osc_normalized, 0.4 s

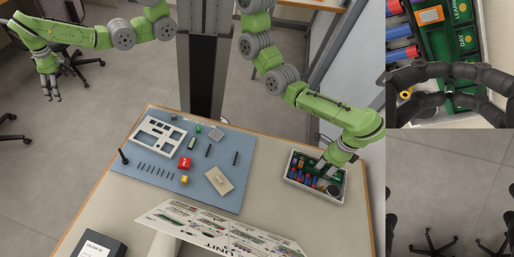R 336 -520 948, 0 0 -100, 99 11 0, 126, tips 18 -74 147, 18 74 147, -18 74 147, -18 -74 147. L 468 527 842, 0 -1 -100, -84 54 -1, 0, tips 18 7 130, 18 -6 130, -18 -11 131, -18 12 131. Base. Camera 922 140 1579, -59 -12 -80, -19 98 0

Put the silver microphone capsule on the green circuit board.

[0.000, 0.000, 0.000, 0.000, 0.000, 0.000, -1.00, 0.000, 0.000, 0.000, 0.000, 0.000, 0.000, 0.000, 0.000, 0.000, 0.000, 0.000, 0.000, -0.002, 0.009, -0.037, 0.000, 0.000, 0.000, 1.00, 0.000, 0.000, 0.000, 0.000, 0.000, 0.000, 0.000, 0.000, 0.000, 0.000, 0.000, 0.000, 0.000, 0.000, 0.000]
